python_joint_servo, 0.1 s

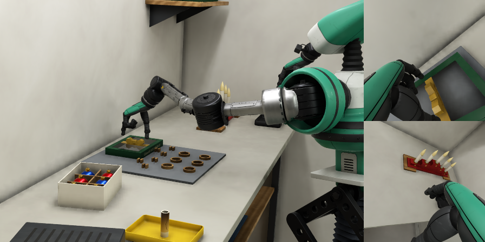R joints -3 125 25 124 95 -55 54, 471 -239 236, 0 0 -100, 100 0 0, 96, tips 15 -12 123, 21 106 124, 4 106 125, -13 107 122, -28 104 102. L joints 81 34 -62 55 41 -70 48, 719 339 71, 0 1 -100, -88 -48 -1, 56, tips 15 2 125, 15 -95 126, 6 -43 74, -10 -40 66, -21 -39 60. Torso joints 236. Base. Camera -927 1533 609, 74 -64 -23, -65 -76 4
right.servo_j([-0.057, 2.173, 0.436, 2.168, 1.654, -0.956, 0.943])
right.gripper.move(0.096)
right.move_thumb(0.015, -0.012, 0.123)
right.move_index(0.021, 0.106, 0.124)
right.move_middle(0.004, 0.106, 0.125)
right.move_ring(-0.013, 0.107, 0.122)
right.move_little(-0.028, 0.104, 0.102)
left.servo_j([1.409, 0.597, -1.089, 0.958, 0.711, -1.224, 0.839])
left.gripper.move(0.056)
left.move_thumb(0.015, 0.002, 0.125)
left.move_index(0.015, -0.095, 0.126)
left.move_middle(0.006, -0.043, 0.074)
left.move_ring(-0.010, -0.040, 0.066)
left.move_little(-0.021, -0.039, 0.060)
torso.move(0.236)
base.move(0.000, 0.000, 0.000)

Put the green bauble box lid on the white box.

left.servo_j([1.399, 0.597, -1.090, 0.959, 0.707, -1.216, 0.844])
left.gripper.move(0.052)
left.move_thumb(0.015, -0.002, 0.125)
left.move_index(0.015, -0.091, 0.126)
